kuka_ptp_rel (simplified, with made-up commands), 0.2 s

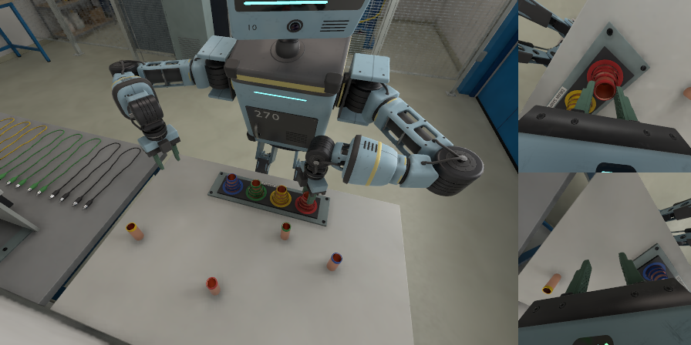R joints 104 74 -76 130 93 -96 -5, 366 -328 146, -1 1 -100, -87 49 1, 51. L joints 106 45 -96 140 79 -86 34, 307 159 72, 0 -1 -100, 87 49 0, 37. Torso joints 446. Base. Camera 801 143 727, -62 -20 -75, -31 95 0

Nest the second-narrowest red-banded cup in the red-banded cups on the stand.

L: PTP_REL {A1 -0.04, A2 0.00, A3 -0.03, A4 -0.02, A5 -0.07, A6 0.02, A7 -0.02}
L: GRIP(53.7)
